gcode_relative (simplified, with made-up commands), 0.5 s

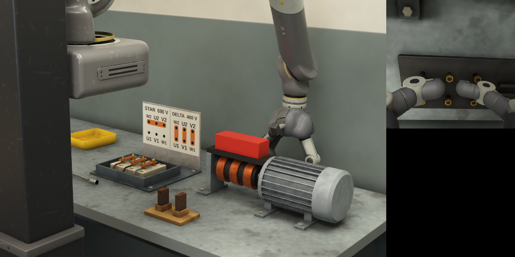R 660 -96 39, 0 4 -100, -1 100 4, 13, tips 0 -19 158, 30 123 159, 0 17 160, -30 125 157. Base. Camera -714 -910 573, 74 62 -26, 64 -77 1

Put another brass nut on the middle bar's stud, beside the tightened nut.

G91 G1 X0.1 Y-0.5 Z-12.4 A0.0 B0.0 C0.0 S13.5
